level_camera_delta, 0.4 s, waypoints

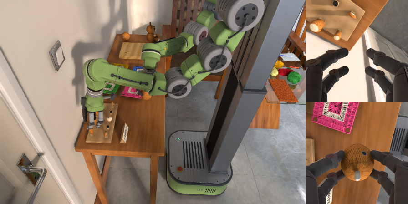R -20 732 832, -8 98 16, 99 6 11, 39, tips 20 -26 144, 18 29 145, -18 27 146, -18 -27 146. L -246 696 591, -23 97 -13, 49 0 -87, 30, tips 18 23 147, 18 -23 147, -18 -23 147, -18 23 146. Base. Camera 1643, 1 70 72, 100 -2 0

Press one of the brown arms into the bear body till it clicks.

R502469587536464514485t498542475i500440455m500443457r500557457 L500500500500500500501t500500500i500500500m500500500r500501500 B500500500
